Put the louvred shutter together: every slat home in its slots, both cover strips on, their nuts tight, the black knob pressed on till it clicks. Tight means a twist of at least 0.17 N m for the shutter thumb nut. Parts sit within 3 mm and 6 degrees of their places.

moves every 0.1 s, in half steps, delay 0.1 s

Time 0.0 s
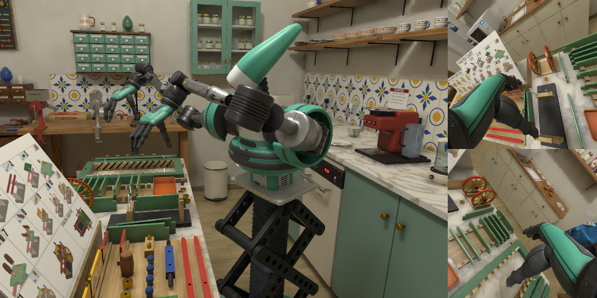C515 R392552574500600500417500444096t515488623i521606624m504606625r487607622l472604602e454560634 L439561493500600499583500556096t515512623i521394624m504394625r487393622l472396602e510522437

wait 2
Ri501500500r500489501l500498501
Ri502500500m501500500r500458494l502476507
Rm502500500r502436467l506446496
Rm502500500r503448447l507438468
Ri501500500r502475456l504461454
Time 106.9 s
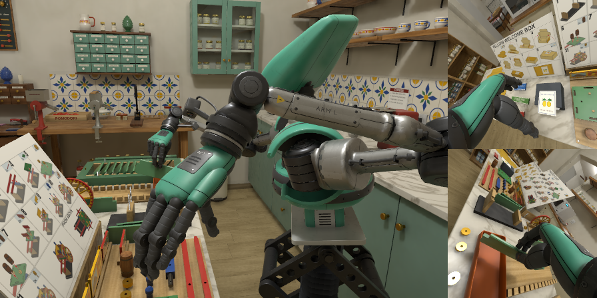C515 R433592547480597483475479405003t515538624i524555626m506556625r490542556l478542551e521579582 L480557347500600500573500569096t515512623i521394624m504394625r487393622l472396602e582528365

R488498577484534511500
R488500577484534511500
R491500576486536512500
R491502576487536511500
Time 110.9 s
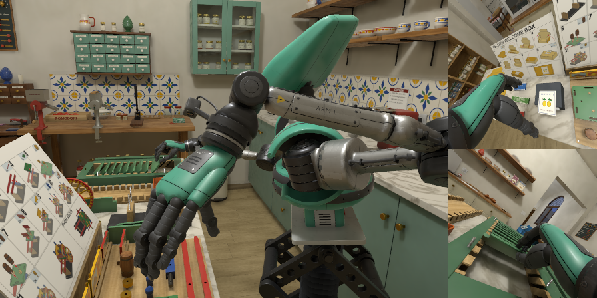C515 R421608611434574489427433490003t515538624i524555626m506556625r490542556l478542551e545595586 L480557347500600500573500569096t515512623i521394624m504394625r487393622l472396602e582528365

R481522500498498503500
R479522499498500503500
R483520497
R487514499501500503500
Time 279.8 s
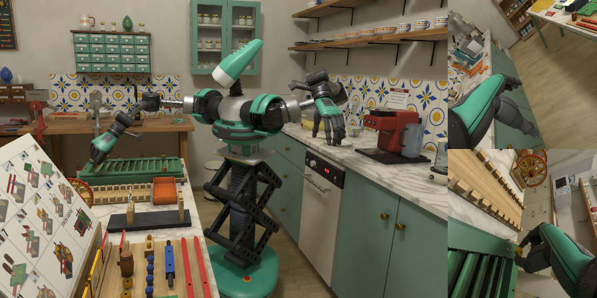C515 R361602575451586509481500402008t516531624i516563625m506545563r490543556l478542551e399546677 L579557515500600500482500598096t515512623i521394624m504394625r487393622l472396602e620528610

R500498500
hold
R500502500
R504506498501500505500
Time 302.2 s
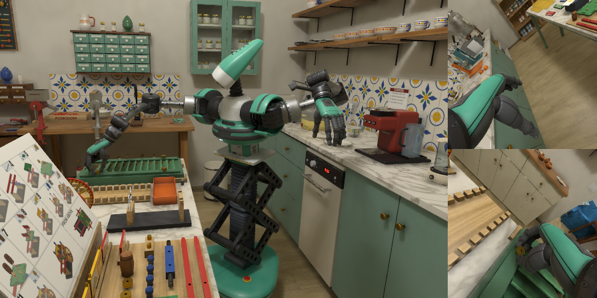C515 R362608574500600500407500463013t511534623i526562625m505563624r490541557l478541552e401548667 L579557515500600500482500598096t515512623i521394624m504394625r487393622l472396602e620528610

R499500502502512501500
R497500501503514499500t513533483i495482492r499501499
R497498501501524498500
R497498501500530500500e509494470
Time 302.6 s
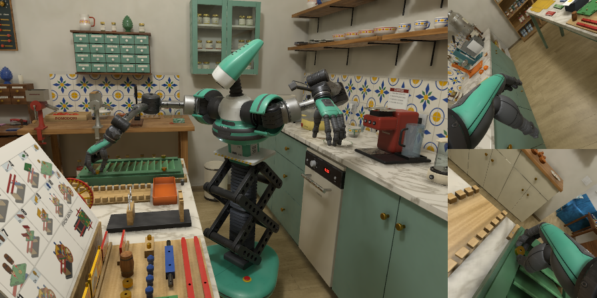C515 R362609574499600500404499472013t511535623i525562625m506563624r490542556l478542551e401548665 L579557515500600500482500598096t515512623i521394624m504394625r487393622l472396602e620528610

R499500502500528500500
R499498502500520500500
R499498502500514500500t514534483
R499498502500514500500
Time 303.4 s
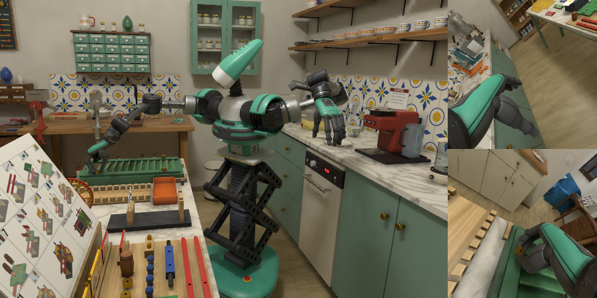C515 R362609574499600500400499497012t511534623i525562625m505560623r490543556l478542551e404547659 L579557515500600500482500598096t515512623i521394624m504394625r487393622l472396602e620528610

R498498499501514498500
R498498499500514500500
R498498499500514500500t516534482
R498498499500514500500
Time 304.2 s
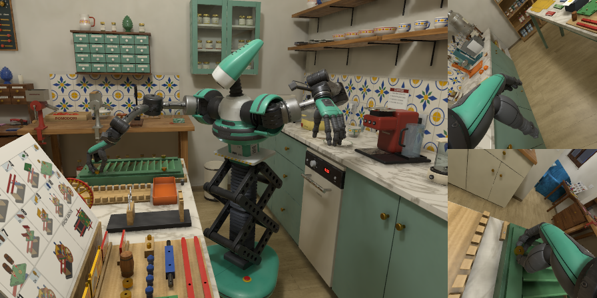C515 R362609574500600500401500514012t511534623i525562625m506560623r490543556l478542551e406548654 L579557515500600500482500598096t515512623i521394624m504394625r487393622l472396602e620528610

hold
Rt518534482
hold
hold
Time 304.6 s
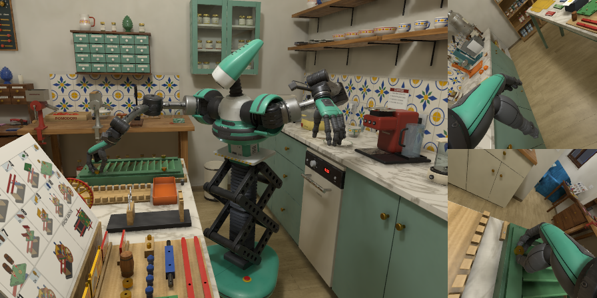C515 R362609574499600500401499513013t513534623i523564625m506560623r490543556l478542551e405548655 L579557515500600500482500598096t515512623i521394624m504394625r487393622l472396602e620528610

R498498499t511522491i498486495m500494497
Rt502504499i500497499m500499499
R498496499t500499500i500501500m500501500
R501492498t500499500i500502500m500502500
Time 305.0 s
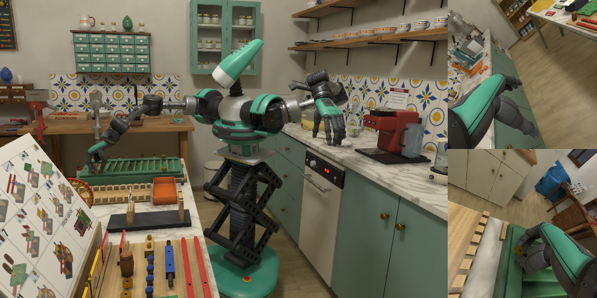C515 R362608575499600500401499513015t513533624i523564625m506560623r490543556l478542551e405548655 L579557515500600500482500598096t515512623i521394624m504394625r487393622l472396602e620528610

R503474499t500499499i499502500m500502500
R507456500500496500500t501501500m500501500
R529452502500488500500t501498500i500501500m500502500r500500501l500500501
R557466502500478500500t501496501i501500500m500502501r500500503l500498504
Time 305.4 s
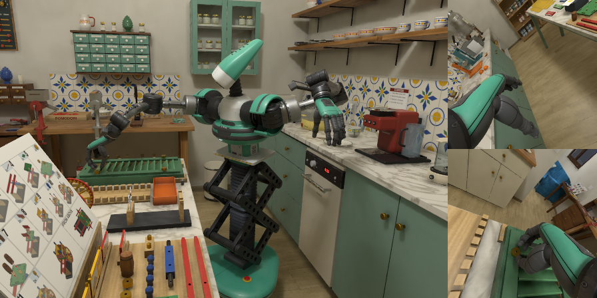C515 R363603574499600500401499511018t513531623i523567625m506562623r490543556l478542551e405546655 L579557515500600500482500598096t515512623i521394624m504394625r487393622l472396602e620528610

R581482502500468500500t502496500i501499500m500502501r501497505l501497504e487480541
R592496502500464500500t501498500m500502501r500498506l501499503e488486539
R598504501500462500500t501499500r500499503l501498503e490490536
R599506502500460500500m500501501r500500502l501499503e492492528
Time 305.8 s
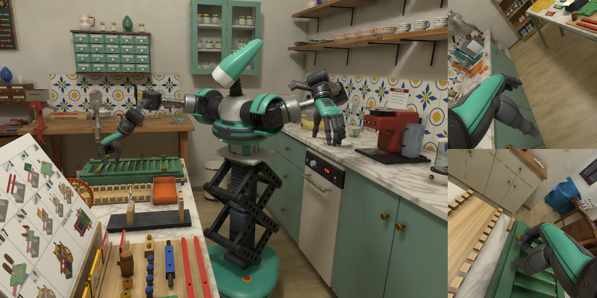C515 R379599575499600499401498490023t514528624i524566625m506565625r490540561l478540555e403543663 L579557515500600500482500598096t515512623i521394624m504394625r487393622l472396602e620528610

R599506502500460500500r500500502
R599506502500460500500l500500502
R598506501501460498500r500500502
R599506502501460498500r500500502l500500502
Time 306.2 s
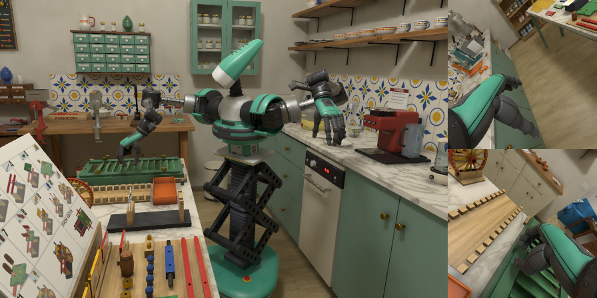C515 R398600575498600498407497463023t514527624i524566625m506566625r490540564l479539558e401542667 L579557515500600500482500598096t515512623i521394624m504394625r487393622l472396602e620529610

R599504502500462500500r500500502
R598504501500462500500e502492497
R598506501500460500500
R598510501500460500500
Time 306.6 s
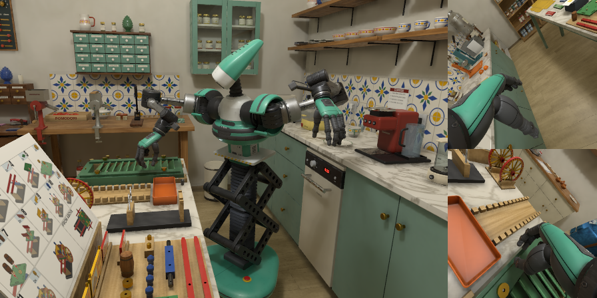C515 R418601575498600498420497440023t514527624i524566625m506566625r490540566l479539560e401541668 L579557515500600500482500598096t515512623i521394624m504394625r487393622l472396602e620529610

R599516502500460500500
R597516503500462500500
R595518502500462500500e508500475
R589520500500464500500
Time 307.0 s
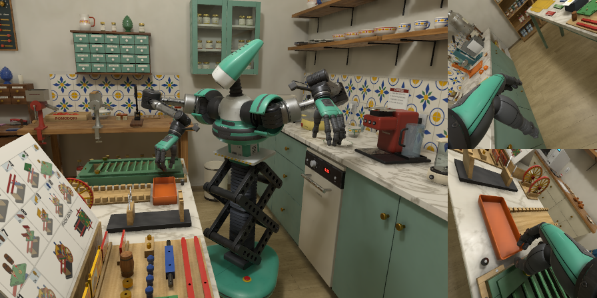C515 R436604575498600497437497422023t514527624i524566625m506566625r490540566l479539560e402542665 L579557515500600500482500598096t515512623i521394624m504394625r487393622l472396602e620528610

R572522502500472500500
R550524502499480497500
R525516501499490497500
R509506501
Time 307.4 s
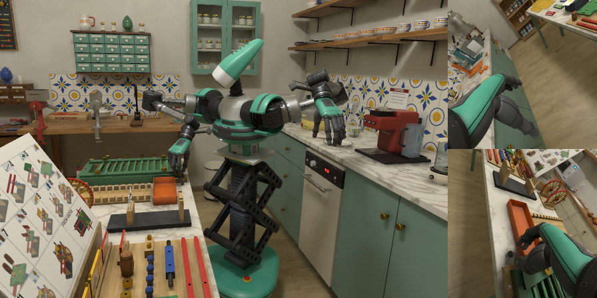C515 R451608575498600497454496411023t515527624i524566625m506566625r490540566l479539560e404543660 L579557515500600500482500598096t515512623i521394624m504394625r487393622l472396602e620528610

R500500500500500500500
hold
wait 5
R499514497
R499528495
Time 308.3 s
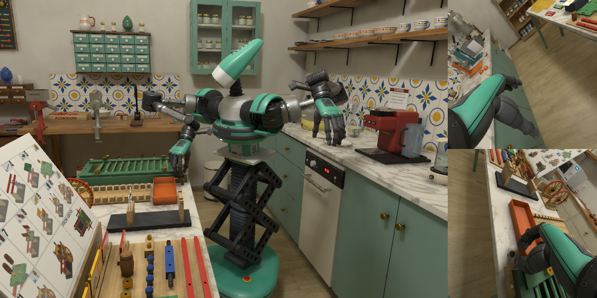C515 R452609575499600497456497410023t515527624i524566625m506566625r490540566l479539560e404544659 L579557515500600500482500598096t515512623i521394624m504394625r487393622l472396602e620528610

R500534496
R499530497
R501526498
R500520500t500502500i500498500m500497500
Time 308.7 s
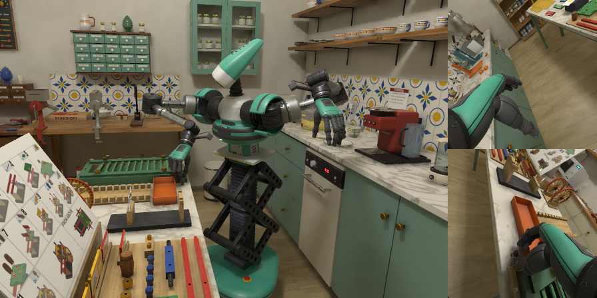C515 R451615574499600497456497410023t515527624i524566625m506565625r490540566l479539560e404547658 L579557515500600500482500598096t515512623i521394624m504394625r487393622l472396602e620528610

R500512500t500504500i500496500m500495500
R500506500i500496500m500495500
R500502500t500503500i500496500m500495500
Rt500503500i500496500m500495500
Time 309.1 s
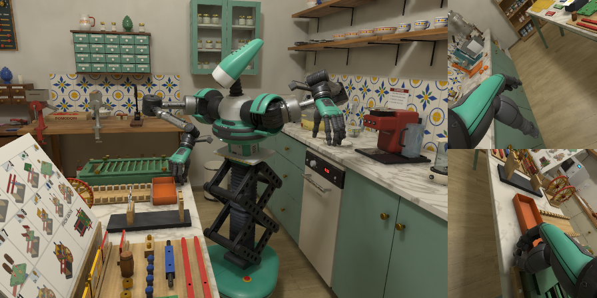C515 R451618574499600497456497410017t515530624i524563625m506561625r490540566l479539560e404549657 L579557515500600500482500598096t515512623i521394624m504394625r487393622l472396602e620528610

Rt500503500i500496500m500495500
Rt500499500i500495500m500494499
Ri500497500m500500499
R500496500t501507498i499498499m500497498l500501499
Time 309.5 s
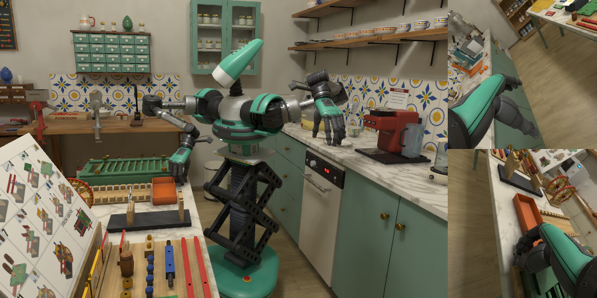C515 R451618574499600497456497410012t515531624i524559626m506557626r490540566l479539560e404549657 L579557515500600500482500598096t515512623i521394624m504394625r487393622l472396602e620528610

R499474502t502516496i499497499m500496498r500500497l501501498e502480501
R495448501t502517495i499496498m500494498l501500497e499466509
R473428507500506500500t501513497r500500497l501501497e491462530
R446424512500512500500t500510497i499494497r500500497e489464545
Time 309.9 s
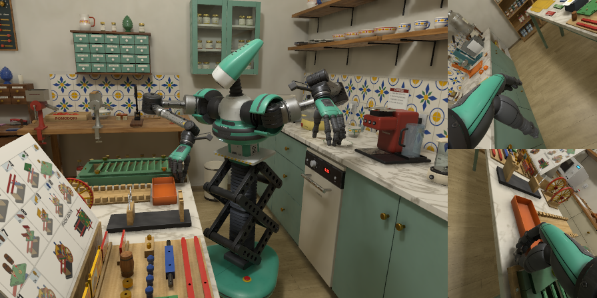C515 R451613574499600497456497410010t515533624i524559626m506557625r490540564l479539558e404546658 L579557515500600500482500598096t515512623i521394624m504394625r487393622l472396602e620528610

R417436517500520500500t500511497i499493498r500500497l501500498e485474559
R401452520500524500500t501512496m499493497r500500497l500500498e485484563
R393470522500526500500t501513496r500500497l500500498e487490564
R391476521500526500500l500500498
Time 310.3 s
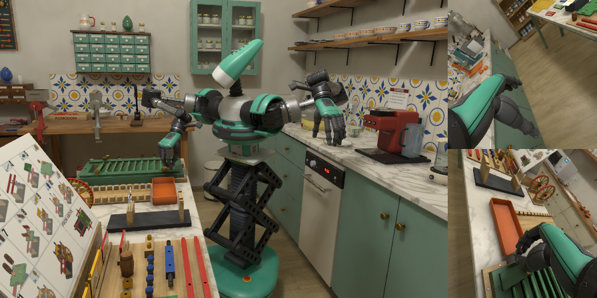C515 R437601577498600497445496416009t515533624i524558625m506556625r490540561l479540555e401540669 L579557515500600500482500598096t515512623i521394624m504394625r487393622l472396602e620529610

R389486521500526500500i498493497r500501497l500501498
R389496521502526501500l500501498
R386500522502526501500
R386502522500528500500t501515495i499492497r500501499l500501499e498502534
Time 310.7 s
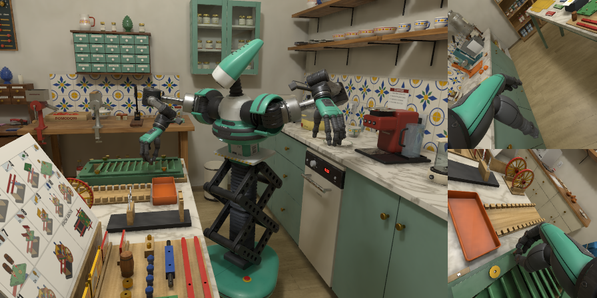C515 R414598582498600497431497428009t515533624i524558625m506556625r490541557l479541552e399541680 L579557515500600500482500598096t515512623i521394624m504394625r487393622l472396602e620528610

R388502523499528502500t500510497i499494498m500495498l500501499
R389500521499528502500t500512496m500494497r499501499
R389500521500526500500t500510497m500495498r499501499
R389502521500526500500r499502499
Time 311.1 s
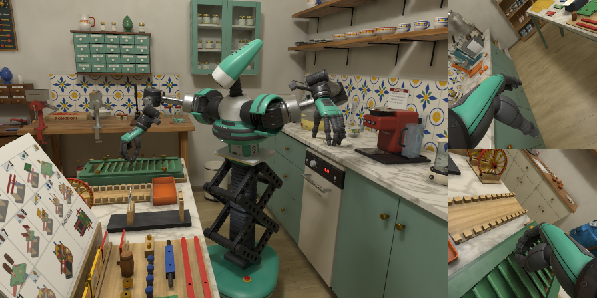C515 R391598586497600498419497442009t515533624i524558625m506556625r490542556l478542551e399542687 L579557515500600500482500598096t515512623i521394624m504394625r487393622l472396602e620529610

R388504523500528500500t500512496m500494497
R386502522501528503500t501514496i499493498r500501500e500498496
R387502520501526503500t501516495i498492497m500493496
R390502519499526502500
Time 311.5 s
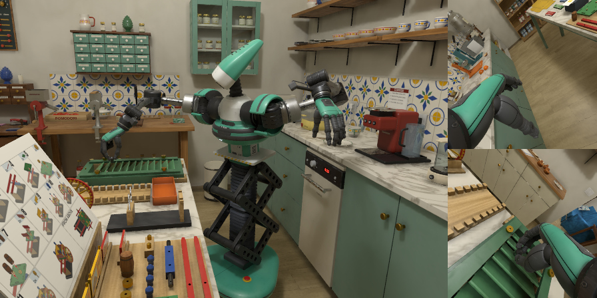C515 R369599591498600499409498458009t515533624i524558625m506556625r490543556l478542551e399543688 L579557515500600500482500598096t515512623i521394624m504394625r487393622l472396602e620529610

R393512522499526502500
R399520520499524502500i499492497
R419524514499520502500
R444522511499514502500
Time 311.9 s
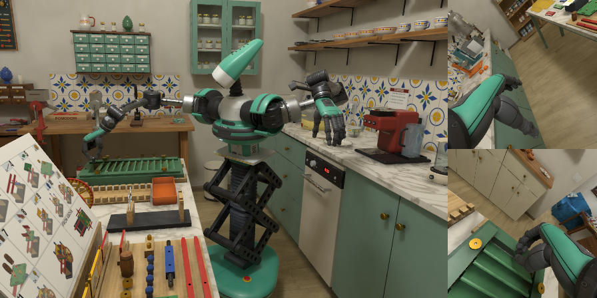C515 R347601595497600499403497475009t515533624i523558625m506556625r490543556l478542551e399545684 L579557515500600500482500598096t515512623i521394624m504394625r487393622l472396602e620528610

R472512504
hold
hold
R503500499
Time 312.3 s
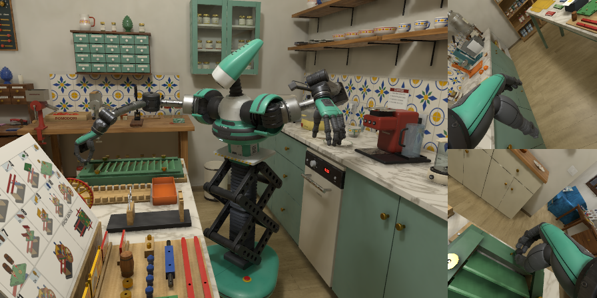C515 R339604597497600499402497481009t515533624i524558625m506556625r490543556l478542551e399547681 L579557515500600500482500598096t515512623i521394624m504394625r487393622l472396602e620528610

hold
hold
Rt501519493i498491496m499492496
R499502497497500501500t501523491i498489496m499490495
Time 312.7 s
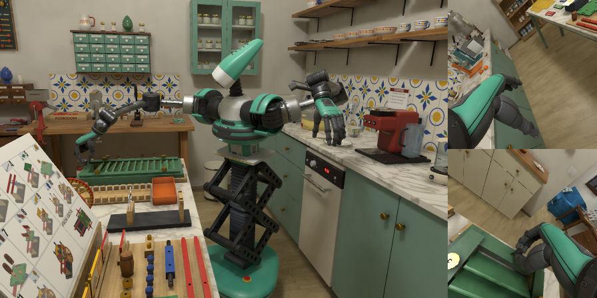C515 R339604597496600499402496481009t515533624i524558625m506556625r490543556l478542551e399547681 L579557515500600500482500598096t515512623i521394624m504394625r487393622l472396602e620528610

R499506495496500500500
R499508495496500500500t502524491i497487496m500489495
R499510497i497487495
R500510500e500498500
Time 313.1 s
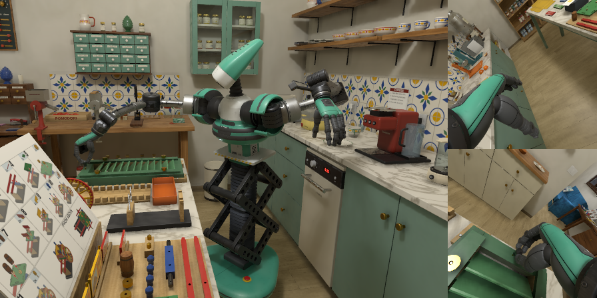C515 R339605596497600497402496481008t514534624i524558625m506556625r490543556l478542551e399548681 L579557515500600500482500598096t515512623i521394624m504394625r487393622l472396602e620528610

R500508500e499498497
R500506500e499498497
R500506500
R500508500
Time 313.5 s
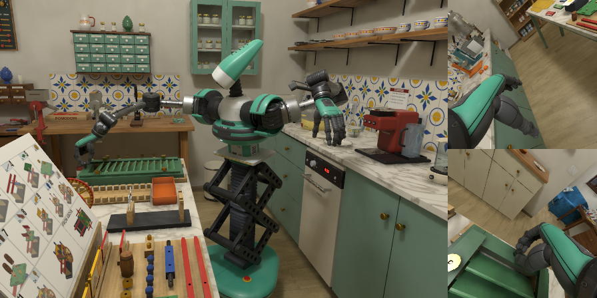C515 R339607596496600497402496481008t514534624i524558625m507556625r490543556l478542551e398548681 L579557515500600500482500598096t515512623i521394624m504394625r487393622l472396602e619529610

R500508500
R500508500
R500506500
R500506500
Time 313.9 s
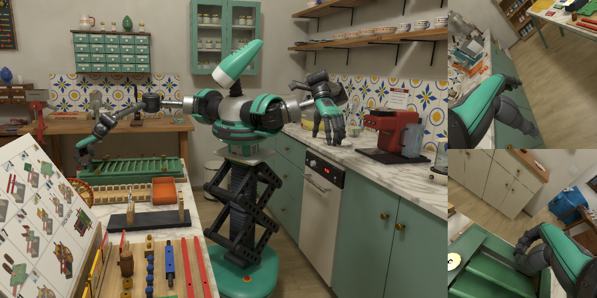C515 R339609596496600496402496481008t514534624i524558625m507556625r490543556l478542551e398548681 L579557515500600500482500598096t515512623i521394624m504394625r487393622l472396602e620529610

hold
R500500500
Rt504524490m498488494
hold
hold
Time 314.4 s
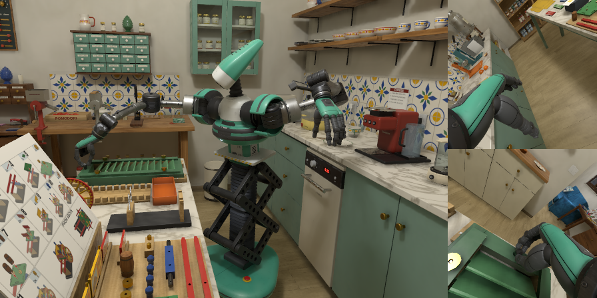C515 R339609596496600496402496481008t514534624i524558625m507556625r490543556l478542551e398548681 L579557515500600500482500598096t515512623i521394624m504394625r487393622l472396602e620529610

hold
hold
hold
Rt505535483i496481492m499484492
Rt506537481i496480491m499483491
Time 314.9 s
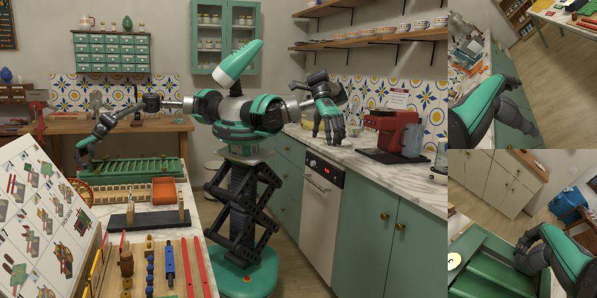C515 R339609596496600496402496481007t515534624i524558625m506555625r490543556l478542551e398548681 L579557515500600500482500598096t515512623i521394624m504394625r487393622l472396602e620529610

R498504499t506539480i495479490m498481490
R499508497t506539479i493481491m496480489
R499510497
R498514499t508539479
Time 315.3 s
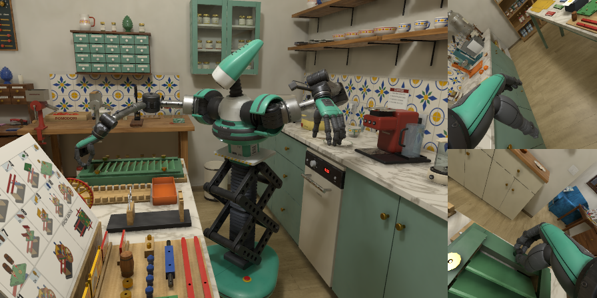C515 R339609596496600496402496481005t513535624i527555624m507555625r490543556l478542551e398548681 L579557515500600500482500598096t515512623i521394624m504394625r487393622l472396602e620529610

R500518500
R499522502
R497526501
R498530499
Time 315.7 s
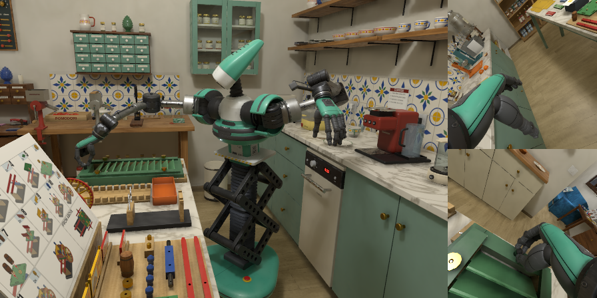C515 R339609596496600496402495481006t513535623i525556625m506555625r490543556l478542551e398549681 L579557515500600500482500598096t515512623i521394624m504394625r487393622l472396602e620529610

R498532499
R498536499
R497540501t507538480m498480489
R495506497500500500500
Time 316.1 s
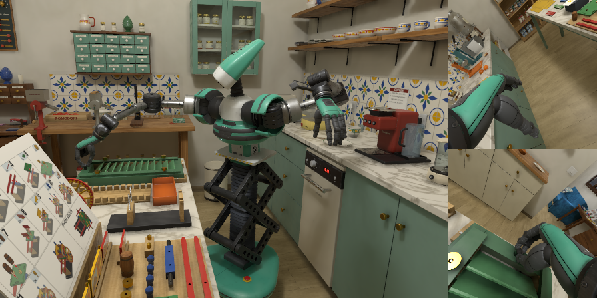C515 R340609596495600495402494481006t513535623i525556625m506555625r490543556l478542551e398549681 L580557515500600500482500598096t515512623i521394624m504394625r487393622l472396602e620529610

R497506498501500498500
hold
R497508498501500498500
hold
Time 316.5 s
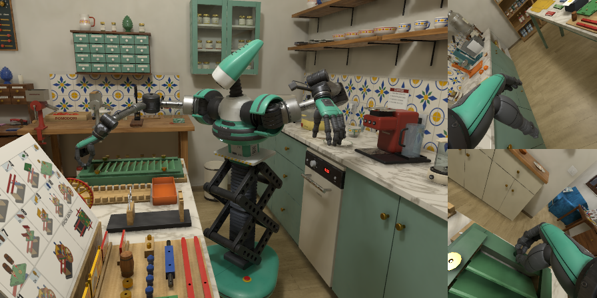C515 R339609596496600496402495481006t513534624i525555625m506555625r490543556l478542551e398549681 L579557515500600500482500598096t515512623i521394624m504394625r487393622l472396602e619529610

hold
R498508499
R498504499501500498500
R498500499
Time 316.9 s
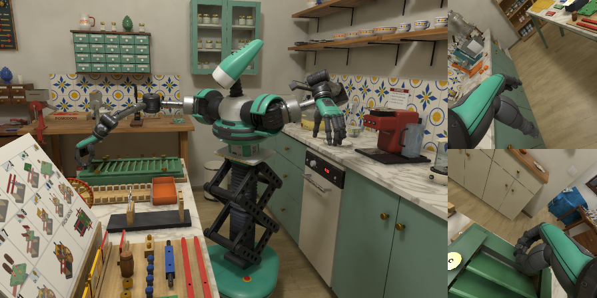C515 R339609596496600496402495481006t513535624i525556625m506555625r490543556l478542551e398549681 L579557515500600500482500598096t515512623i521394624m504394625r487393622l472396602e620529610

R498496499
R498494499
hold
R498494499 L500500500
hold
